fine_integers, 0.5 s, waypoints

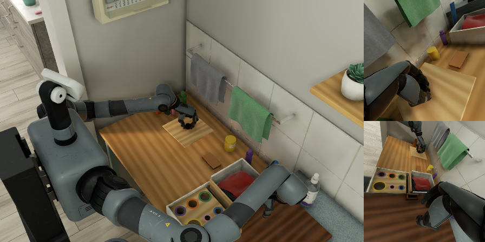R 534 -421 256, -19 -9 -98, 53 83 -17, 30, tips 17 23 124, 26 70 125, 6 70 125, -15 70 121. L 641 187 90, -1 -9 -100, -90 43 -2, 15, tips 17 -30 124, 25 -60 125, 6 -63 124, -14 -42 57. Base. Camera -88 -843 1354, 40 59 -70, 83 -56 0
53365,-42094,25575,-8570,-28535,2037,3038,1712,2299,12366,2561,7000,12490,560,6974,12455,-1467,7026,12088,64056,18723,9042,16492,-26010,1042,1496,1665,-2963,12359,2464,-5969,12470,560,-6251,12441,-1351,-4238,5671,0,0,0

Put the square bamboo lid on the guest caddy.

53323,-42114,25591,-8573,-28543,2030,3026,1705,2311,12364,2598,6993,12493,560,6969,12459,-1484,7011,12086,62557,10418,17242,16352,-26035,1102,21,1861,-4630,11866,2366,-5142,12187,560,-5459,12129,-1341,-4244,5660,-3,1,2
